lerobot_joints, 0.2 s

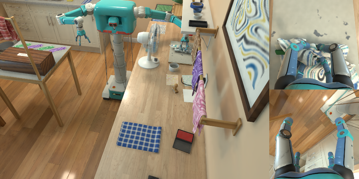R joints 58 63 -46 124 87 -101 -20, 373 -257 1025, 0 0 -100, 1 100 0, 126, tips 0 -73 123, 72 0 123, 0 72 123, -72 0 123. L joints -44 65 44 80 -80 63 -90, 215 763 953, 56 0 -83, 58 -71 39, 31, tips 0 20 123, 23 0 123, 0 -24 123, -25 0 123. Torso joints 498. Base. Camera 1994 627 2011, -71 -15 -69, -20 98 -1
{"right_j1.pos": 57.6, "right_j2.pos": 63.1, "right_j3.pos": -45.7, "right_j4.pos": 124.2, "right_j5.pos": 87.2, "right_j6.pos": -101.4, "right_j7.pos": -19.8, "right_grip.pos": 100, "right_thumb_x.pos": 0.0, "right_thumb_y.pos": -72.6, "right_thumb_z.pos": 123.2, "right_index_x.pos": 72.4, "right_index_y.pos": 0.0, "right_index_z.pos": 123.3, "right_middle_x.pos": 0.0, "right_middle_y.pos": 72.4, "right_middle_z.pos": 123.3, "right_ring_x.pos": -72.4, "right_ring_y.pos": 0.0, "right_ring_z.pos": 123.3, "left_j1.pos": -43.7, "left_j2.pos": 65.3, "left_j3.pos": 43.9, "left_j4.pos": 79.6, "left_j5.pos": -80.4, "left_j6.pos": 62.6, "left_j7.pos": -90.3, "left_grip.pos": 25, "left_thumb_x.pos": 0.0, "left_thumb_y.pos": 20.3, "left_thumb_z.pos": 122.8, "left_index_x.pos": 23.4, "left_index_y.pos": 0.0, "left_index_z.pos": 122.9, "left_middle_x.pos": 0.0, "left_middle_y.pos": -24.2, "left_middle_z.pos": 122.9, "left_ring_x.pos": -25.0, "left_ring_y.pos": 0.0, "left_ring_z.pos": 122.8, "t1.pos": 498.1, "forward.pos": 0.0, "left.pos": 0.0, "turn_left.pos": 0.0}

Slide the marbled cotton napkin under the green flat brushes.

{"right_j1.pos": 57.5, "right_j2.pos": 63.1, "right_j3.pos": -45.7, "right_j4.pos": 124.1, "right_j5.pos": 87.2, "right_j6.pos": -101.4, "right_j7.pos": -19.8, "right_grip.pos": 100, "right_thumb_x.pos": 0.0, "right_thumb_y.pos": -72.5, "right_thumb_z.pos": 123.2, "right_index_x.pos": 72.3, "right_index_y.pos": 0.0, "right_index_z.pos": 123.3, "right_middle_x.pos": 0.0, "right_middle_y.pos": 72.3, "right_middle_z.pos": 123.3, "right_ring_x.pos": -72.3, "right_ring_y.pos": 0.0, "right_ring_z.pos": 123.3, "left_j1.pos": -42.3, "left_j2.pos": 59.5, "left_j3.pos": 46.7, "left_j4.pos": 80.1, "left_j5.pos": -77.7, "left_j6.pos": 60.5, "left_j7.pos": -96.3, "left_grip.pos": 12, "left_thumb_x.pos": 0.0, "left_thumb_y.pos": 7.6, "left_thumb_z.pos": 116.9, "left_index_x.pos": 5.8, "left_index_y.pos": 0.0, "left_index_z.pos": 115.1, "left_middle_x.pos": 0.0, "left_middle_y.pos": -4.5, "left_middle_z.pos": 113.8, "left_ring_x.pos": -6.3, "left_ring_y.pos": 0.0, "left_ring_z.pos": 114.6, "t1.pos": 498.1, "forward.pos": 0.0, "left.pos": 0.0, "turn_left.pos": 0.0}
